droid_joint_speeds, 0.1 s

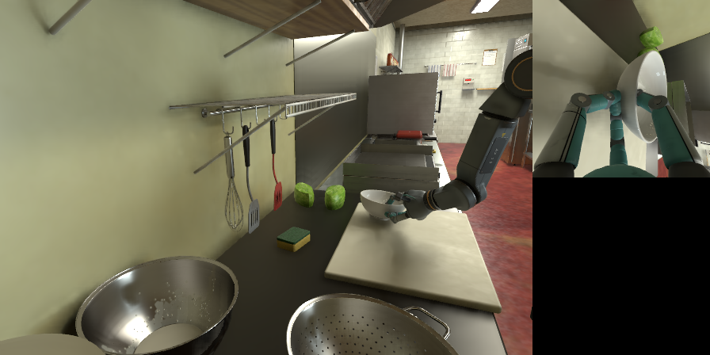R joints 39 29 136 14 -54 72, 494 -353 79, 68 -55 -49, -34 -82 46, 1, tips 0 -8 143, 5 6 144, -8 -5 141. Torso joints 569. Camera 604 696 485, 27 -93 -27, -96 -27 -4

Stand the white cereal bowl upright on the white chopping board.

[0.02, 0.06, -0.06, -0.09, 0.20, -0.37, 0.80, 0.000, 0.000, 0.000, 0.000, 0.000, 0.000, 0.000, 0.000, 0.000, 0.000]
